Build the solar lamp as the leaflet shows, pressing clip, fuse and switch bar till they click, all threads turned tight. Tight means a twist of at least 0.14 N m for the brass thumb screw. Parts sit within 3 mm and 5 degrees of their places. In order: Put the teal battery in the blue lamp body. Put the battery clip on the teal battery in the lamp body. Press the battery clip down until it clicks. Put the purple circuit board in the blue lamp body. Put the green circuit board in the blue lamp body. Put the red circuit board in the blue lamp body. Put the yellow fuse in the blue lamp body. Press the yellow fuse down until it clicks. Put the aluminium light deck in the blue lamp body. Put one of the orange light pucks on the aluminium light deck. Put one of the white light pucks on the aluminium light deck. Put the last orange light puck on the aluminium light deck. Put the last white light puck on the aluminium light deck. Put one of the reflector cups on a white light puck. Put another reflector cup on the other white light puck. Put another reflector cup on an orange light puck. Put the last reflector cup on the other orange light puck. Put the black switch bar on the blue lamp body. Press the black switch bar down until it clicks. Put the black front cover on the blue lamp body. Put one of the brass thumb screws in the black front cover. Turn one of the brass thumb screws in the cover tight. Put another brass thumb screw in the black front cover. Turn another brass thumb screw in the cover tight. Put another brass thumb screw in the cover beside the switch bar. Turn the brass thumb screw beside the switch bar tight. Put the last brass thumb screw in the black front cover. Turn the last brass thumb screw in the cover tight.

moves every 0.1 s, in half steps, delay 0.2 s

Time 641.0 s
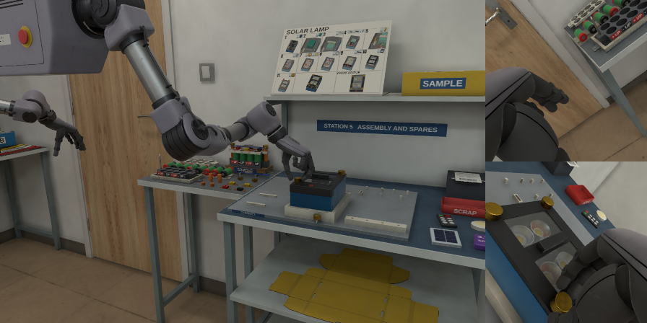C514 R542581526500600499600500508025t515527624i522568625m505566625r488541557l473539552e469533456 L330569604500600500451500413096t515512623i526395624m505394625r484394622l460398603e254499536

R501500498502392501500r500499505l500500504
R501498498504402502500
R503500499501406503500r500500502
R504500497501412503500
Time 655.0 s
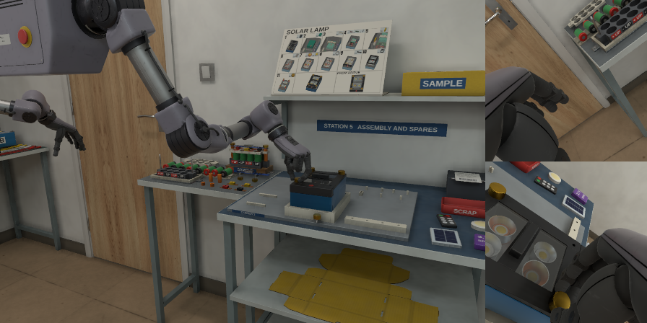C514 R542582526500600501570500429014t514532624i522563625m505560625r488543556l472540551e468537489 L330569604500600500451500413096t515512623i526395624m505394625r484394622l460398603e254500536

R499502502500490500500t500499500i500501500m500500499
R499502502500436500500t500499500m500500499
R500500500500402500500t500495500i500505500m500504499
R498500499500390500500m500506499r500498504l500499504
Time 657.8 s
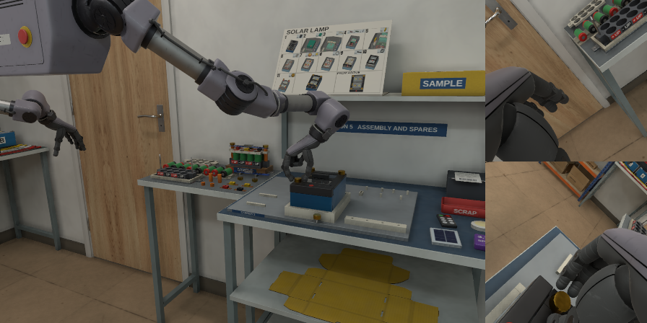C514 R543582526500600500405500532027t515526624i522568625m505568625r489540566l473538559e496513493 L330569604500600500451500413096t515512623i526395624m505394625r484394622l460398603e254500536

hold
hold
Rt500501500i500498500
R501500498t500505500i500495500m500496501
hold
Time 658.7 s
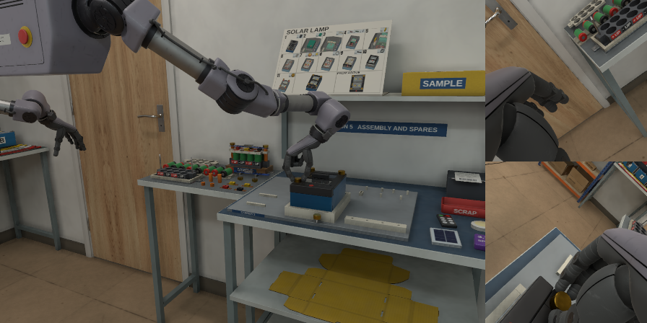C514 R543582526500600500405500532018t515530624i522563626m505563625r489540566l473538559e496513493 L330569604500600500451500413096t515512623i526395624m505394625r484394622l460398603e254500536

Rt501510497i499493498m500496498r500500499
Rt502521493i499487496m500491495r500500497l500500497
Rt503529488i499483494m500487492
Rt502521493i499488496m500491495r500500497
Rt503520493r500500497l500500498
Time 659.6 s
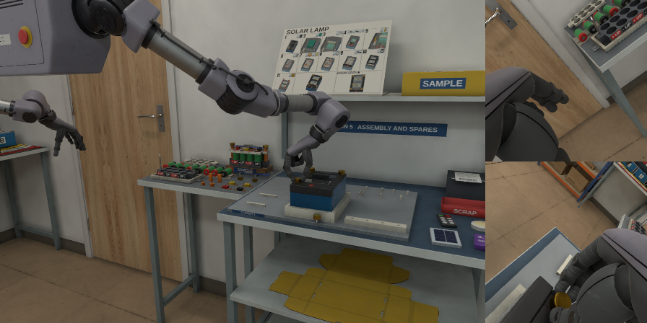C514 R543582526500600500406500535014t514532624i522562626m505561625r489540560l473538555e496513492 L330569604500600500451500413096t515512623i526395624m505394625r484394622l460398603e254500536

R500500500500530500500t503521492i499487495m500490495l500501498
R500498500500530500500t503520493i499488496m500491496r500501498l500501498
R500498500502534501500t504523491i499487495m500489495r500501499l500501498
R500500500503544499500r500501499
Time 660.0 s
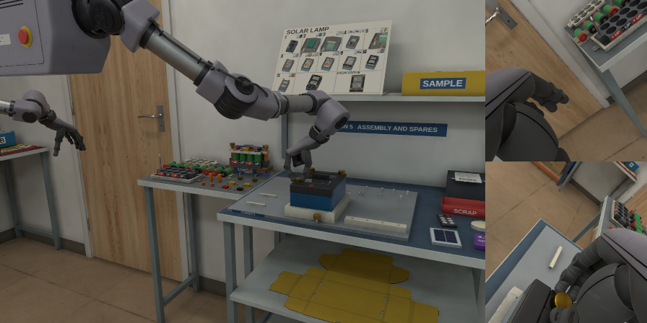C514 R543582526500600499416500554014t514532624i522561625m505561625r488541557l473539552e496515483 L330569604500600500451500413096t515512623i526395624m505394625r484394622l460398603e254500536

R500500500500552500500t504524490i499486495r500501499l500501499
R500498500500558500500t504527489i499484494m500487494r500501499
R500498500502558501500t504528488
R500498500503558499500
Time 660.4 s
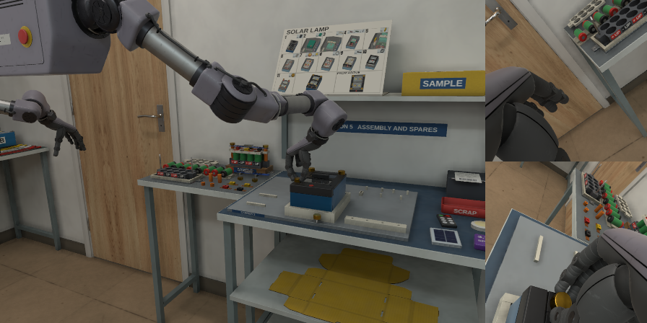C514 R543582526500600499440501580013t515533624i522561625m505561625r488542556l472540551e494515468 L330569604500600500451500413096t515512623i526395624m505394625r484394622l460398603e254499536

R500498500501560498500t505528488
R500498500500562500500
R500500500502560501500t505525490i499485495m500488494
R500500500500560500500t505528488i499484494m500486493
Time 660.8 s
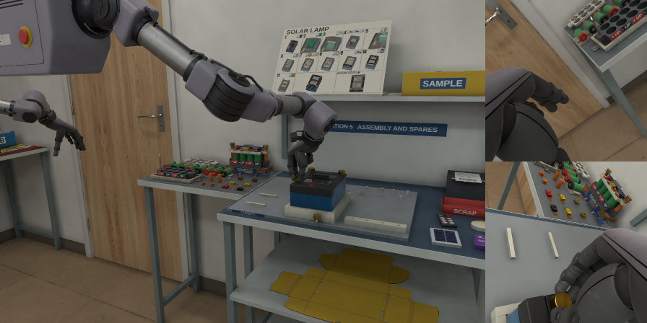C514 R543582526500600499478501597013t514533624i522561625m505561625r488543556l472540551e492512452 L330569604500600500451500413096t515512623i526395624m505394625r484394622l460398603e254499536

R500500500501560498500
R500500500501560498500
R500498500501560498500
R500500500500560500500
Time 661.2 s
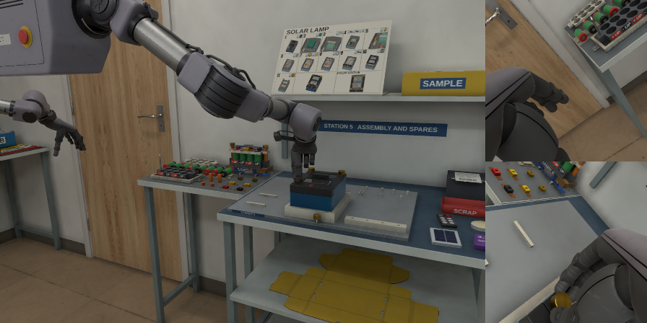C514 R542582526500600500519500598013t514533624i522561625m505561625r488543556l472540551e489510443 L330569604500600500451500413096t515512623i526395624m505394625r484394622l460398603e254500536

R500500500500560500500
R500500500498560499500
R500500500498560499500
R500498500498560499500
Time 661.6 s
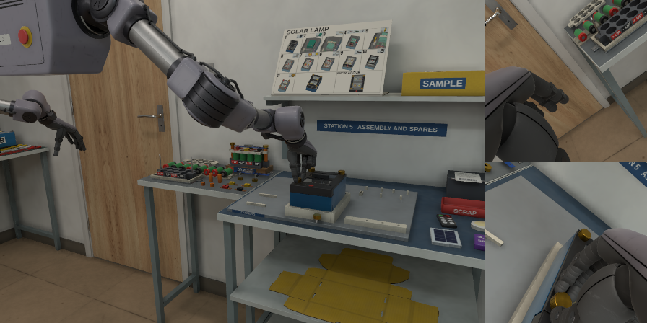C514 R542582526499600500558500581013t514533624i522561625m505561625r488543556l472540551e482516441 L330569604500600500451500413096t515512623i526395624m505394625r484394622l460398603e254500536

R500498500498562499500
R500500500498562499500
R502498501498560499500
R503498499498560499500
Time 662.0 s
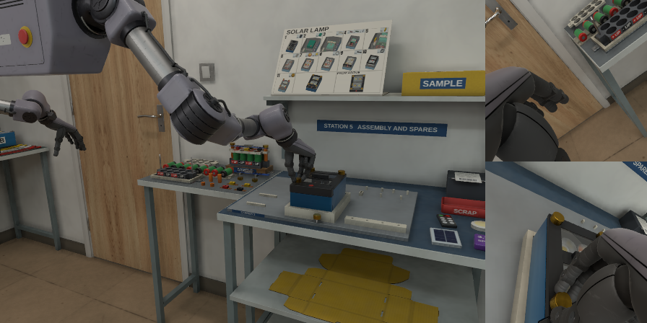C514 R542582526499600501586500550013t514533624i522561625m505561625r488543556l472540551e474526446 L330569604500600500451500413096t515512623i526395624m505394625r484394622l460398603e254500536

R501498498498562499500
R500498500498562499500
R502498501497560501500
R500498500497560501500
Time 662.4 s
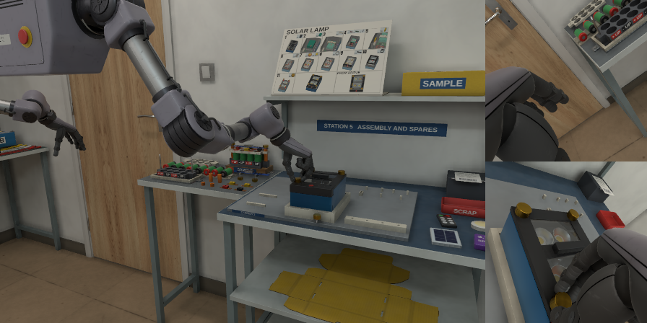C514 R542582526500600501599500510013t514533624i522561625m505561625r488543556l472540551e468534457 L330569604500600500451500413096t515512623i526395624m505394625r484394622l460398603e254500536

R500498500497562501500
R500498500497560501500
R500498500497556501500
R500498500498536499500
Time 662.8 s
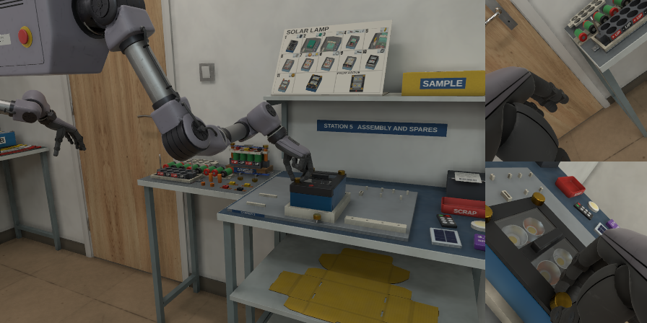C514 R542582527500600501595500469013t514533624i522561625m505561625r488543556l472540551e465538471 L330569604500600500451500413096t515512623i526395624m505394625r484394622l460398603e254500536

R500498500498516499500
Rt507528488
hold
Rt505521492i499488496m500489495
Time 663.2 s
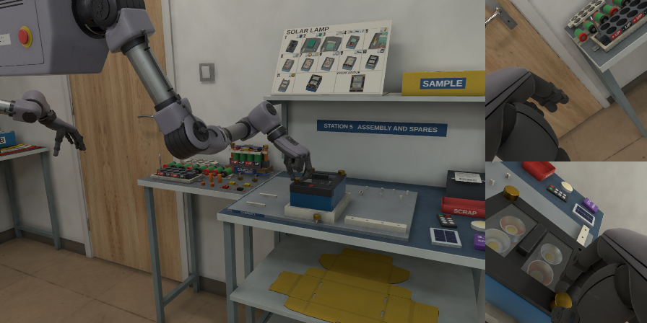C514 R543582527501600501588500453013t514533624i522561625m505561625r488543556l472540551e465539477 L330569604500600500451500413096t515512623i526395624m505394625r484394622l460398603e254500536

Rt501507498i500496499m500496499
Rt499500500i500501500m500501500
Rt499500500
Rt499500500i500501500m500501500
Rt500500499
Rt500498499i500502499m500503499
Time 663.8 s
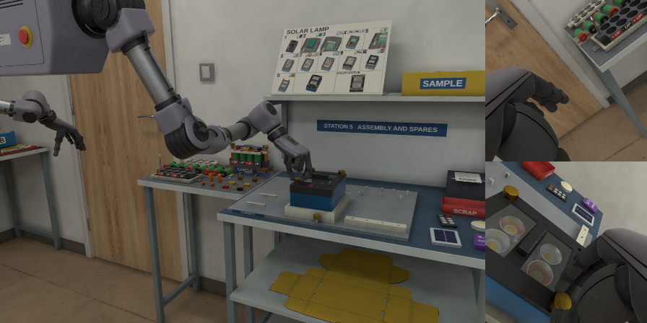C514 R542582527500600500589500453018t513531624i522563626m505563626r488543556l472540551e465539477 L330569604500600500451500413096t515512623i526395624m505394625r484394622l460398603e254500536

Rt501494499i501505499m500506499r500499503l500499502
Rt501494500i501506499r500498506l500498505
Rt501496501i500503500m500502500r500498508l501498506
R501500498500492500500t501499501l500499505
R501500498500458500500r500499504l500500504
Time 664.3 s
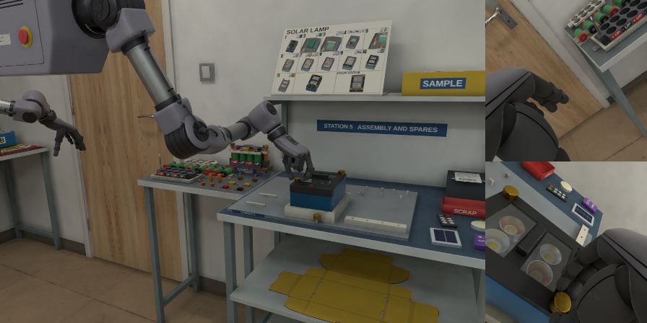C514 R542582527500600500589500453028t514526623i522568625m505569625r488541560l473538554e465539477 L330569604500600500451500413096t515512623i526395624m505394625r484394622l460398603e254500536

R499500497500418500500r500500503
R498500495500396500500
R499500497500390500500r500500501
R500500500502390501500
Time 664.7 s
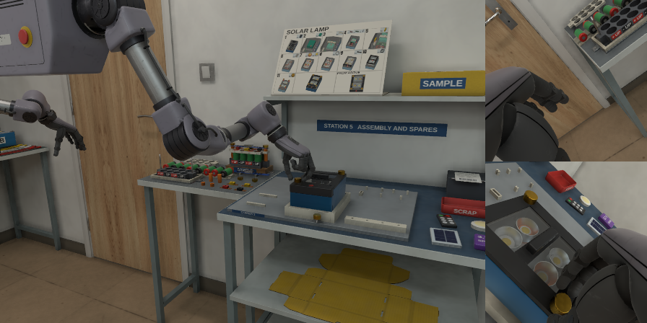C514 R542582526500600500599500489028t515525624i522568625m505568625r489540565l473538559e467536461 L330569604500600500451500413096t515512623i526395624m505394625r484394622l460398603e254499536

R498498499502390501500
R499498497502394501500
R501498498502396501500
R503498499502404501500
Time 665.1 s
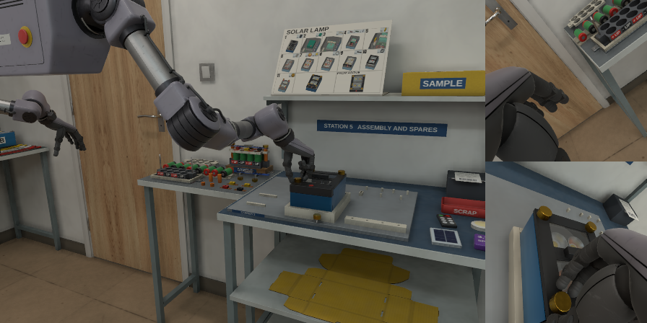C514 R542582526500600499579500562028t515525624i522568625m505568625r489540566l473538559e478521443 L330569604500600500451500413096t515512623i526395624m505394625r484394622l460398603e254499536

R501500498502410501500
R503500499500410500500
R503498499499410502500t499500500
R502498501501404503500
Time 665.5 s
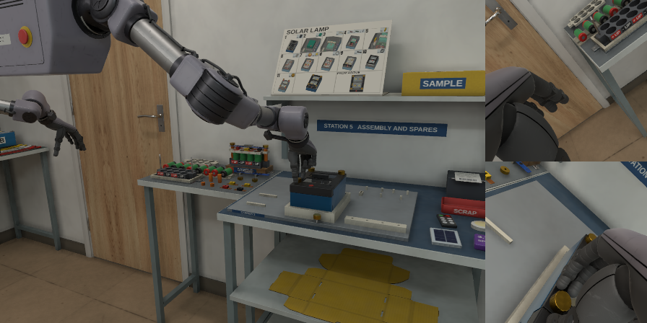C514 R542582526500600499524501597027t516526624i522568625m505568625r489540566l473538559e489510444 L330569604500600500451500413096t515512623i526395624m505394625r484394622l460398603e254500536

R501498503501398503500
R499498502502400501500
R496498503501432503500
R497498501501472503500
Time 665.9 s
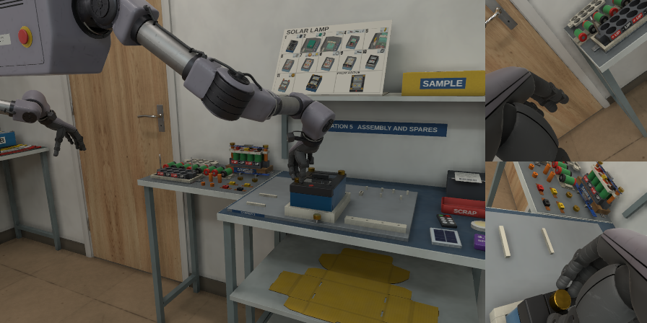C514 R543582525501600499457501590027t515526624i522568625m505568625r489540566l473538559e494514462 L330569604500600500451500413096t515512623i526395624m505394625r484394622l460398603e254500536

R498500499499494502500
hold
hold
hold
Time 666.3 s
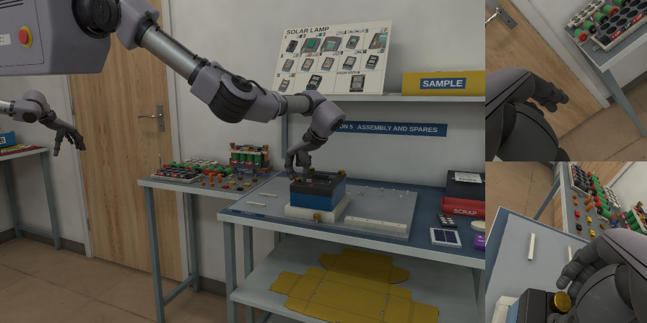C514 R543582526500600500439500579027t515526624i522568625m505568625r489540566l473538559e494515467 L330569604500600500451500413096t515512623i526395624m505394625r484394622l460398603e254500536

Rt500501500
Rt500504500i500496500m500496500
hold
Rt500504500
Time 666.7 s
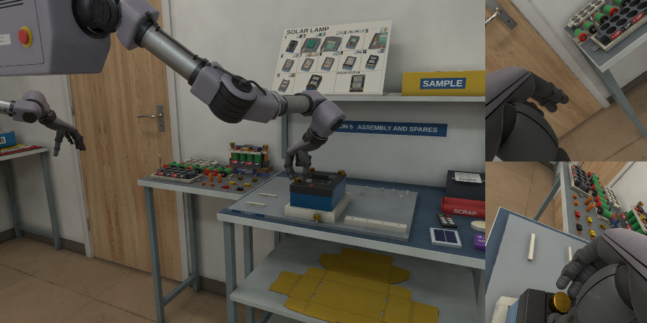C514 R543582526500600500439500580025t515527624i522567625m505567625r489540566l473538559e494515467 L330569604500600500451500413096t515512623i526395624m505394625r484394622l460398603e254500536

Rt500504500i500496500m500496500
Rm500496500
Rt500499500i500496500
Rt500501500i500499500m500501500
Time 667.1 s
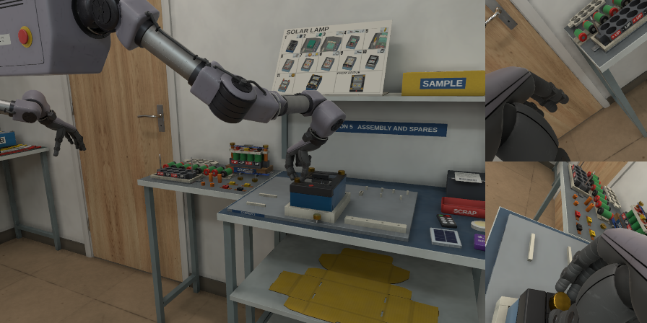C514 R543582526500600500439500580017t515530625i522563625m505562625r489540566l473538559e494515467 L330569604500600500451500413096t515512623i526395624m505394625r484394622l460398603e254500536

Rt501513496i500495498m500496498r500500499l500500499
Rt503525491i499490496m500491495r500500497l500500497
Rt504531487i499486495m500486494
Rt504528488i499485495r500500497
R500500500500502500500t504528488r500500497l500500498
R499500502500512500500l500500498
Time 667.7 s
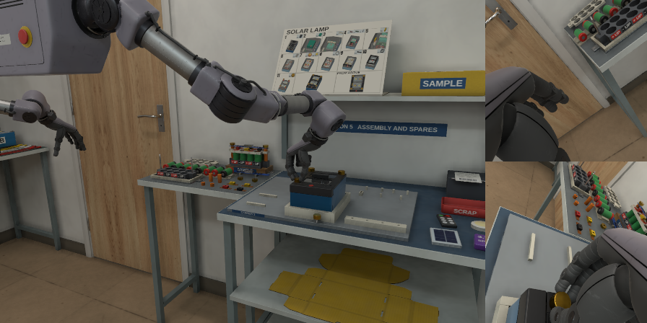C514 R543582526500600500439500580013t515533624i522562625m505561624r489540563l473538556e494515467 L330569604500600500451500413096t515512623i526395624m505394625r484394622l460398603e254500536

R499500502500524500500r500500497l500500498
R499500502500530500500r500501497l500501498
R500500500500530500500
R500500500500524500500r500501497l500501498
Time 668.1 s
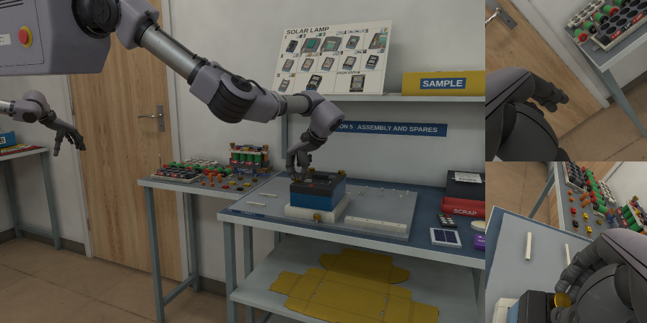C514 R543582526500600500448500586013t513533624i522562625m505561625r489540560l473538554e494514462 L330569604500600500451500413096t515512623i526395624m505394625r484394622l460398603e254500536

R500500500500516500500
R499500502500512500500
R499500502500510500500t507528488r500501499l500501498
R502500501500510500500
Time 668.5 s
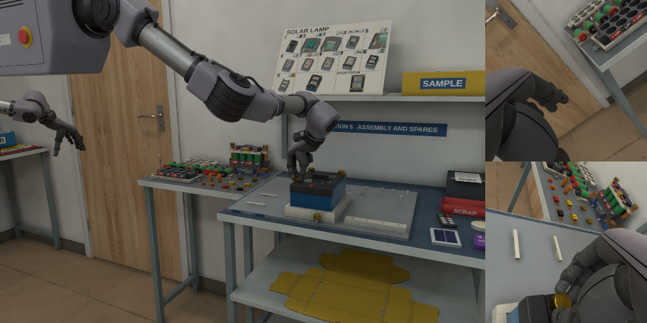C514 R543582526499600500462500592013t512533624i522561625m505561625r488541557l472539552e493513457 L330569604500600500451500413096t515512623i526395624m505394625r484394622l460398603e254500536

R502500501500512500500
R500500500500498500500
hold
hold
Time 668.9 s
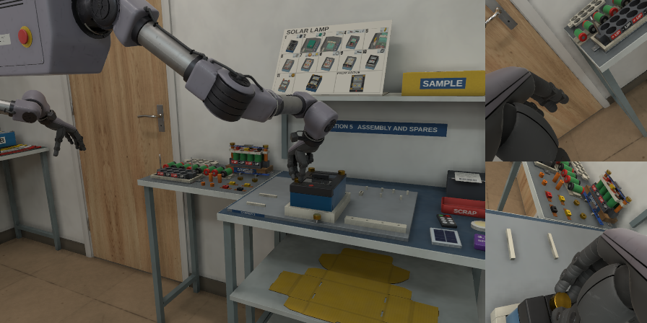C514 R543582526499600500468500595013t513533624i522561625m505561625r488542556l472540550e493513456 L330569604500600500451500413096t515512623i526395624m505394625r484394622l460398603e254500536

hold
hold
R499500502500508500500t508528488r500501500
R499500502500514500500
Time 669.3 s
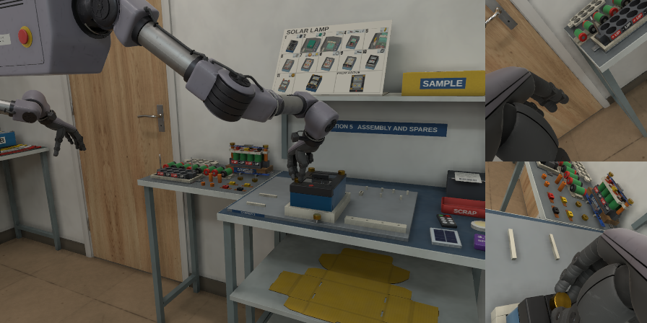C514 R543582526499600500465500594013t513533624i522561625m505561625r488542556l472540550e493513457 L330569604500600500451500413096t515512623i526395624m505394625r484394622l460398603e254500536

R498500499500518500500
R500500500500518500500
R500500500500518500500
R500500500500518500500
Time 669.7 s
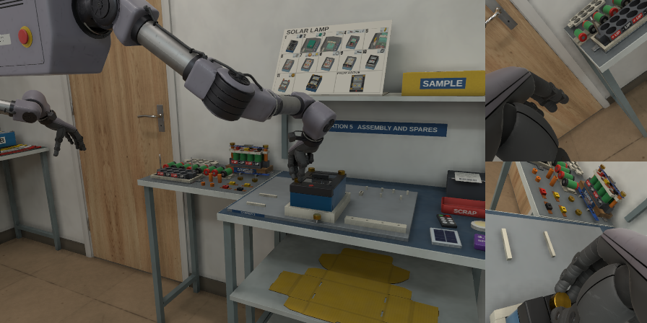C514 R543582526499600500475500597013t514533624i522561625m505561625r488543556l472540550e492512453 L330569604500600500451500413096t515512623i526395624m505394625r484394622l460398603e254500536

R497500501500514500500
R500500500500508500500
R500500500500506500500
R500500500500506500500
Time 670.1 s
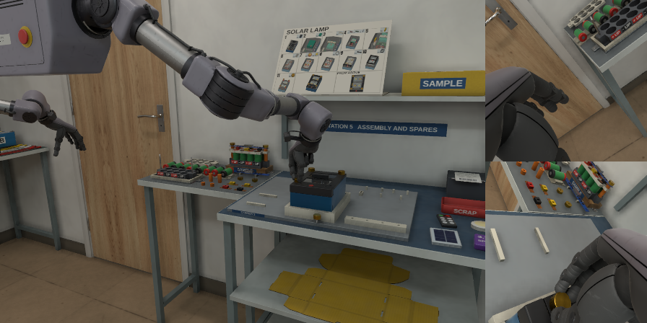C514 R543582526499600500484500599013t513533624i522561625m505561625r488543556l472540550e492511451 L330569604500600500451500413096t515512623i526395624m505394625r484394622l460398603e254500536

R498500499500506500500
R499500502500508500500
R499500502500508500500
R500500500500506500500
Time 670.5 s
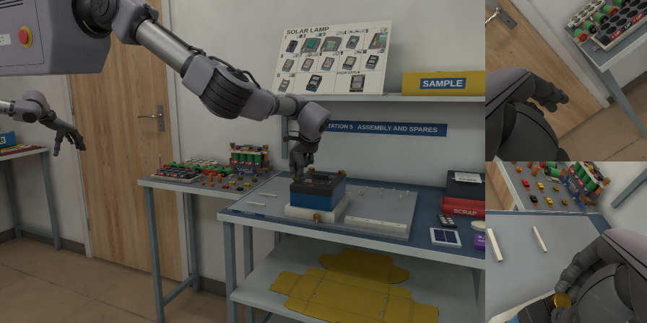C514 R543582526499600500488500599013t513533624i522561625m505561625r488543556l472540550e492511449 L330569604500600500451500413096t515512623i526395624m505394625r484394622l460398603e254500536

R500500500500506500500t509529488
R500500500500506500500
R500500500500508500500
R499500502500508500500
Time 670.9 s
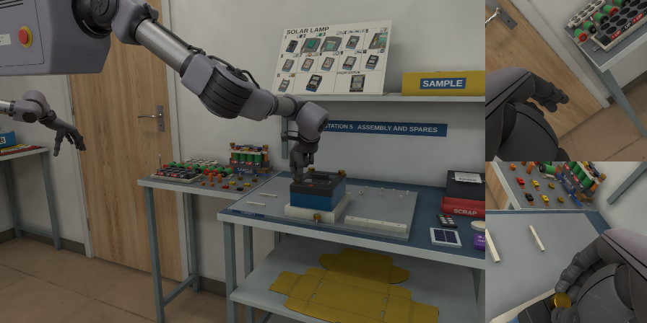C514 R543582526499600500492500600013t513533624i522561625m505561625r488543556l472540550e491510448 L330569604500600500451500413096t515512623i526395624m505394625r484394622l460398603e254500536

R499500502500506500500
R500500500500506500500
R500500500500506500500
R500500500500506500500
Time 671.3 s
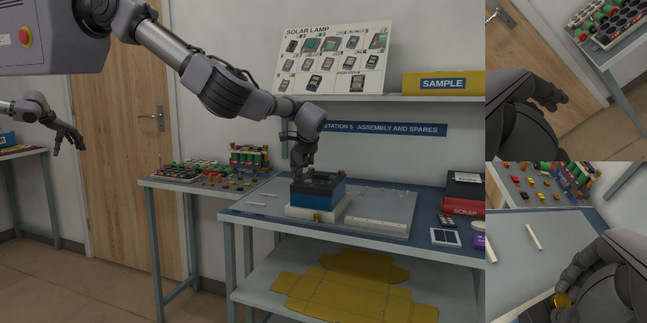C514 R542582526499600500496500600013t514533624i522561625m505561625r488543556l472540550e491510448 L330569604500600500451500413096t515512623i526395624m505394625r484394622l460398603e254500536

R500500500500508500500
R500500500500508500500
R500500500500506500500
R500500500500506500500
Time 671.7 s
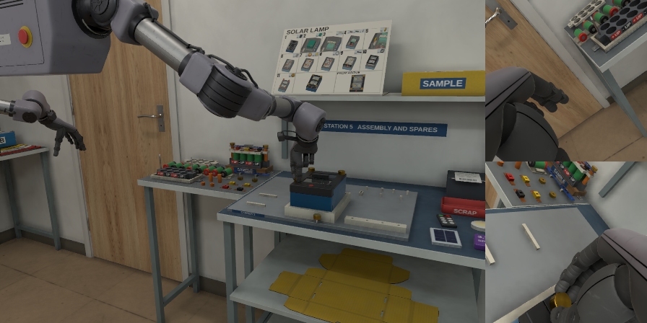C514 R542582526499600500500500600013t514533624i522561625m505561625r488543556l472540550e491510446 L330569604500600500451500413096t515512623i526395624m505394625r484394622l460398603e254500536

R500500500500508500500
R500500500500508500500
R500500500500506500500
R500500500500506500500t510529487m500486493
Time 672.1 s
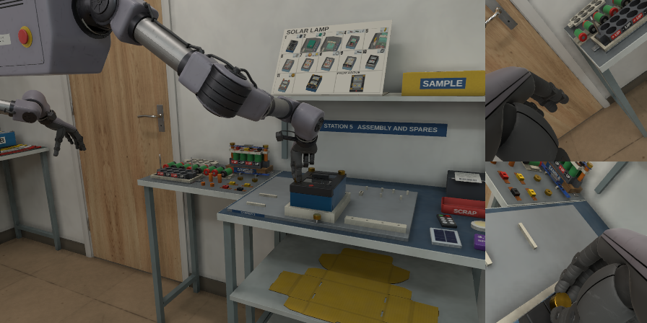C514 R542582526499600500504500600013t514533624i522561625m505561625r488543556l472540550e490510446 L330569604500600500451500413096t515512623i526395624m505394625r484394622l460398603e254500536

R500500500500512500500
R500500500500516500500
R500500500500514500500
R500500500500510500500
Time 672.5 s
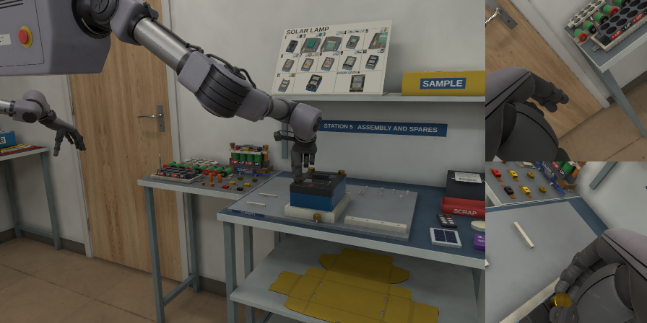C514 R542582526499600500511500599013t516533624i522561625m505561625r488543556l472540550e490510444 L330569604500600500451500413096t515512623i526395624m505394625r484394622l460398603e254500536

R500500500500498500500t507528488
hold
hold
hold
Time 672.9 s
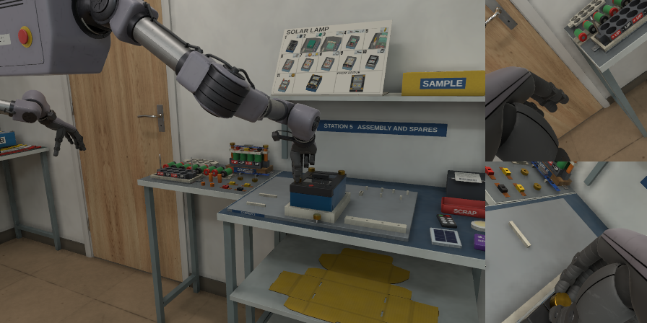C514 R542582526499600500512500599013t516533624i522561625m505561625r488543556l472540550e490510444 L330569604500600500451500413096t515512623i526395624m505394625r484394622l460398603e254500536

hold
Rt505522492i499490496m500489495
Rt502508498i500496499m500496499
Rt500499500i500501500m500501500
hold
Ri500501500m500501500
Rt501500500i500501500
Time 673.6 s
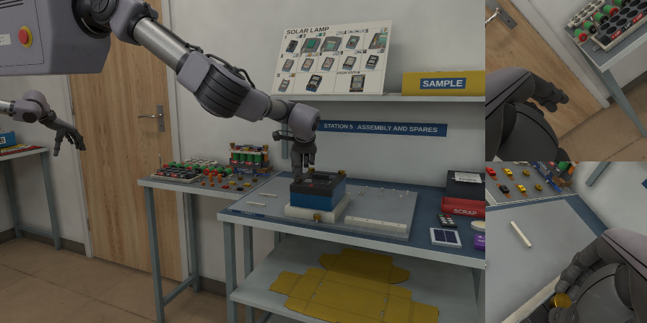C514 R542582526499600500512500599017t515531624i522563625m505563625r488543556l472540550e490510444 L330569604500600500451500413096t515512623i526395624m505394625r484394622l460398603e254500536

Rt501498500i500503500m500503500
Rt500493500i501506500m500506500r500499503l500499503
Rm500507500r500499505l500499504
Rt499496500i500503500m500503500r500499505l500499504
Rr500499505l500499505
Rr500499505l500499504
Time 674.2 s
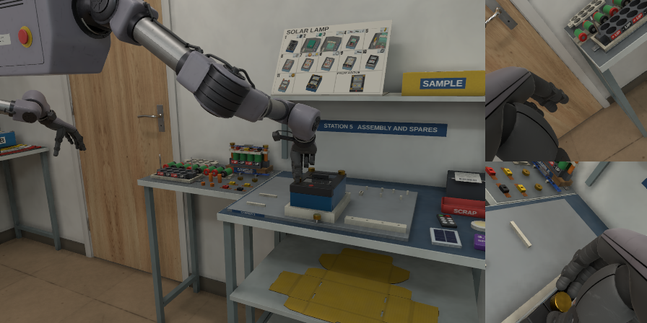C514 R542582526499600500512500599029t516525624i522569625m505569625r488542559l473539553e490510444 L330569604500600500451500413096t515512623i526395624m505394625r484394622l460398603e254500536

Rm500499500r500498504l500499504
Rr500499503
hold
R500496500500502500500t500498500i500502500m500502500
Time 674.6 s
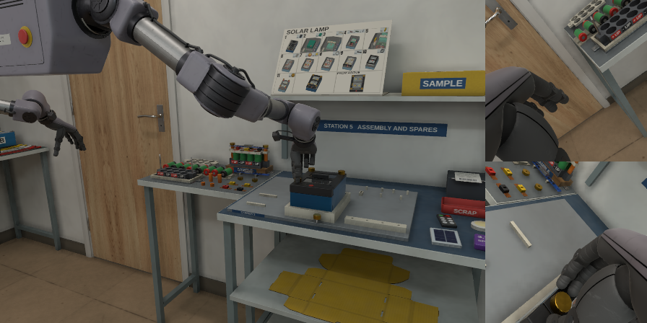C514 R542582526499600500512500599029t515525624i522569625m505569625r489540565l473538559e490510444 L330569604500600500451500413096t515512623i526395624m505394625r484394622l460398603e254500536

R501474498500506500500t500497500m500503500
R503454495500512500500i500502500
R505462489500522500500
R504484487500532500500
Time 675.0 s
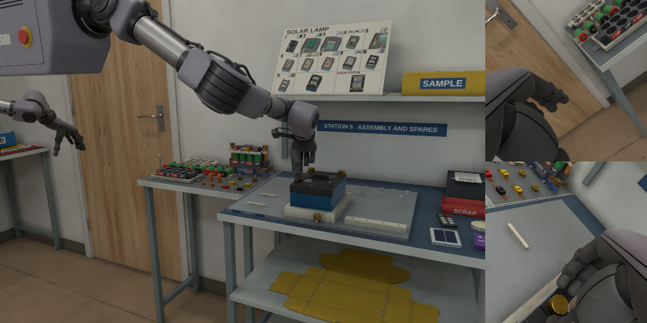C514 R543577526499600500517500599033t515522624i523571625m505571625r489540566l473538559e492504441 L330569604500600500451500413096t515512623i526395624m505394625r484394622l460398603e254500536

R501500485500538500500
R503502486500540500500
R505502485500542500500
R505504485500542500500
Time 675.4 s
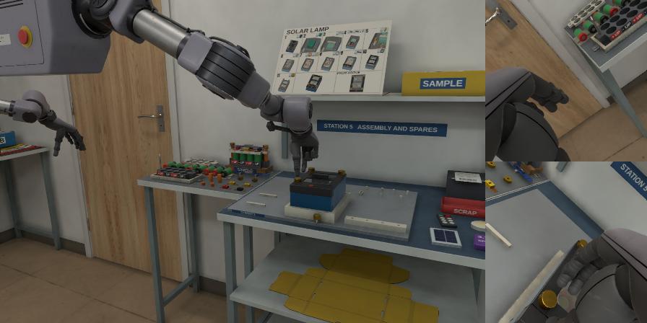C514 R543575523499600500540500591034t515522624i523571625m505571625r489540566l473538559e491500436 L330569604500600500451500413096t515512623i526395624m505394625r484394622l460398603e254500536

R503506486500540500500
R505506485500540500500
R505504485500540500500
R505504485500540500500
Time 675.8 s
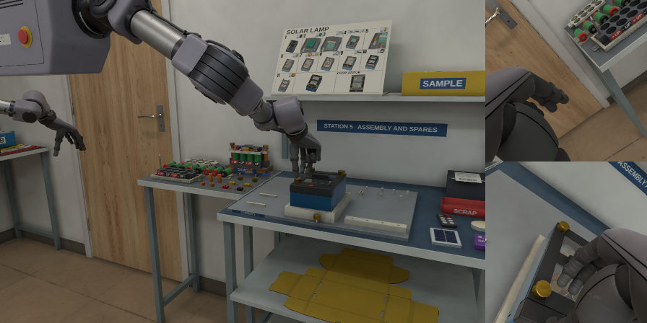C514 R544576519499600500565500576034t515522624i523571625m505571625r489540566l473538559e488503434 L330569604500600500451500413096t515512623i526395624m505394625r484394622l460398603e254500536

R505504485500540500500
R505504485501542498500
R505504485501540498500
R505504485500540500500
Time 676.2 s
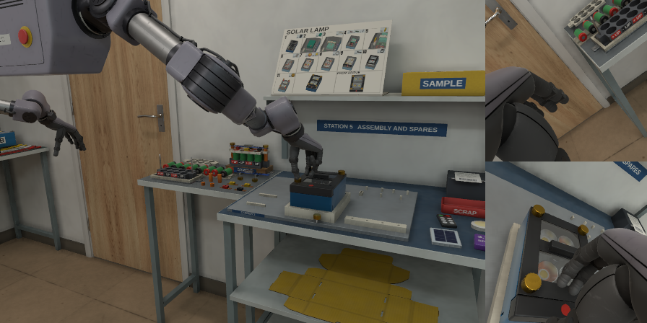C514 R546577516500600501584500554034t515522624i523571625m505571625r489540566l473538559e484507434 L330569604500600500451500413096t515512623i526395624m505394625r484394622l460398603e254500536

R505504485499540502500
R505504485498540499500
R505504485498540499500
R503504484500540500500
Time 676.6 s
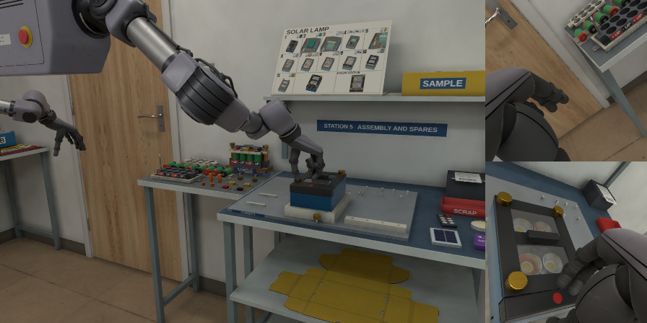C514 R547577513500600501596500528034t515522624i523571625m505571625r489540566l473538559e481513436 L330569604500600500451500413096t515512623i526395624m505394625r484394622l460398603e254500536

R505504485500540500500
R505504485498540499500
R503504486498540499500
R505504485500540500500
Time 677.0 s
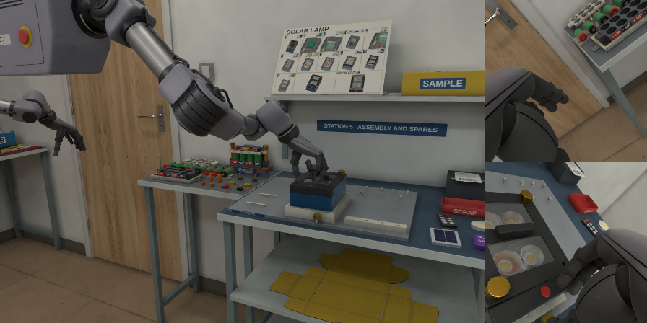C514 R548578510500600501600500500034t515522624i523571625m505571625r489540566l473538559e477520441 L330569604500600500451500413096t515512623i526395624m505394625r484394622l460398603e254500536

R506504483500540500500
R506508483499540502500
R504520487497540501500
R504534487498540499500
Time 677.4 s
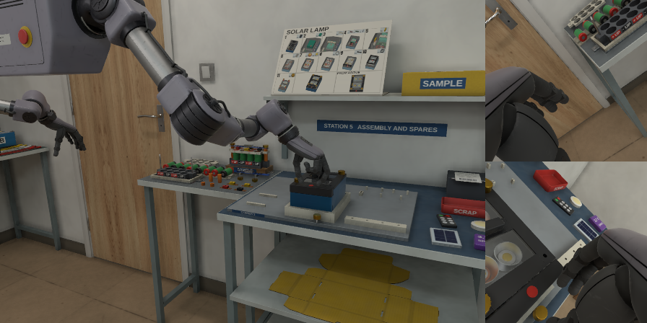C514 R549579506500600501596500471034t515522624i523571625m505571625r489540566l473538559e475525447 L330569604500600500451500413096t515512623i526395624m505394625r484394622l460398603e254500536

R503544486500540500500
R505548485500538500500
R504556487500534500500
R503554490498526499500
